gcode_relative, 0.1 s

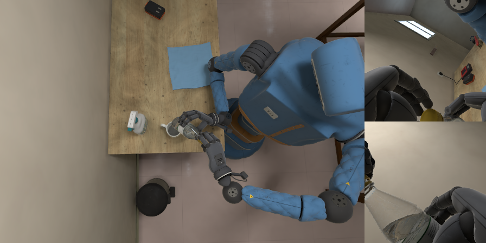R 415 -290 255, 97 -22 7, -20 -72 66, 48, tips 17 14 123, 26 78 125, 6 78 124, -15 79 121. L 419 -202 353, -4 -65 -76, 58 60 -54, 29, tips 17 -24 124, 26 -69 125, 6 -69 125, -15 -69 121. Camera 522 -244 1206, -13 -9 -99, -64 77 1

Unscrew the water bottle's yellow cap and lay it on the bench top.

T1 G91 G1 X0.1 Y-0.3 Z-0.1 A0.0 B0.0 C0.0 S33.1
T2 G91 G1 X-0.2 Y-0.2 Z0.3 A0.0 B0.0 C0.0 S11.6
T2 M100 (thumb) 0.0 2.6 0.0
T2 M100 (index) -0.2 1.7 0.0
T2 M100 (middle) 0.0 1.8 0.0
T2 M100 (ring) 0.2 2.4 0.0
